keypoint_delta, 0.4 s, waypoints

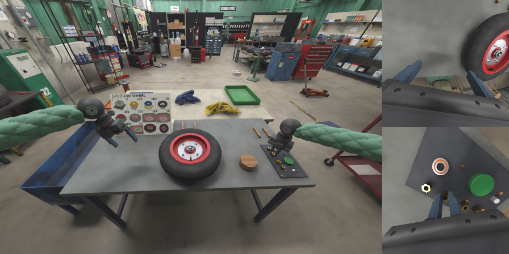R 505 617 501, 0 100 0, 73 0 -68, 16. L -327 458 443, 34 94 1, 94 -34 -1, 110. Base. Camera 1427, 0 63 78, 100 0 0

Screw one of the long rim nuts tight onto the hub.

R471450492516499500495500525 L500500500 B500500500
